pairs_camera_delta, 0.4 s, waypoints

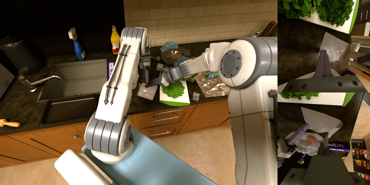R 49 -42 685, -67 25 69, -23 83 -52, 2. L 56 -65 803, 8 94 33, 13 32 -94, 0. Camera 599, 0 -63 -78

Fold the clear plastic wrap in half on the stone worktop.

R: position x=+16 y=-27 z=+58 rotation rx=-2.3 ry=-0.1 rz=+0.2 grip=-2 | L: position x=+0 y=+2 z=+2 rotation rx=+0.2 ry=+0.1 rz=+0.2
